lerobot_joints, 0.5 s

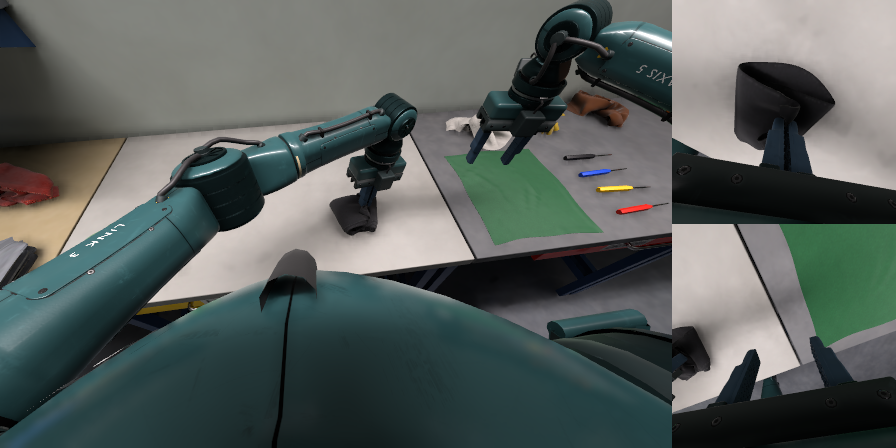R joints 87 69 -81 100 -90 96 -138, 447 -375 974, 1 0 -100, -19 -98 0, 60. L joints 74 -21 -82 44 68 -96 79, 462 -132 858, -3 14 -99, 25 -96 -14, 3. Torso joints 379. Base. Head -8 55. Camera 101 -10 1296, 57 -8 -82, -14 -99 0
{"right_j1.pos": 87.0, "right_j2.pos": 69.0, "right_j3.pos": -81.3, "right_j4.pos": 100.2, "right_j5.pos": -90.4, "right_j6.pos": 95.8, "right_j7.pos": -138.0, "right_grip.pos": 55, "left_j1.pos": 74.0, "left_j2.pos": -20.7, "left_j3.pos": -82.4, "left_j4.pos": 44.4, "left_j5.pos": 68.3, "left_j6.pos": -96.5, "left_j7.pos": 79.2, "left_grip.pos": 3, "t1.pos": 379.3, "forward.pos": 0.0, "left.pos": 0.0, "turn_left.pos": 0.0, "pan.pos": -8.0, "tilt.pos": 55.0}

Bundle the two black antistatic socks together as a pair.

{"right_j1.pos": 87.2, "right_j2.pos": 68.9, "right_j3.pos": -81.2, "right_j4.pos": 100.2, "right_j5.pos": -90.3, "right_j6.pos": 96.0, "right_j7.pos": -138.0, "right_grip.pos": 55, "left_j1.pos": 76.0, "left_j2.pos": -23.3, "left_j3.pos": -86.7, "left_j4.pos": 39.4, "left_j5.pos": 73.4, "left_j6.pos": -94.0, "left_j7.pos": 77.8, "left_grip.pos": 0, "t1.pos": 377.9, "forward.pos": -0.2, "left.pos": -0.1, "turn_left.pos": 0.0, "pan.pos": -8.0, "tilt.pos": 55.0}
